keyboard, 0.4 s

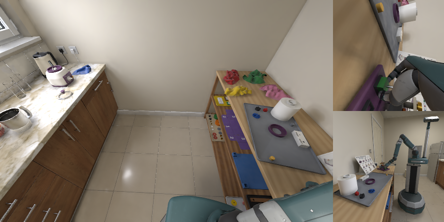R 713 736 130, 52 78 -34, 59 -4 81, 13, tips 14 27 124, 15 66 125, 7 45 63. Base. Camera 780, 0 71 70, 100 0 0

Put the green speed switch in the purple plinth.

> z2 thumb -2 -27 8 index -4 27 9
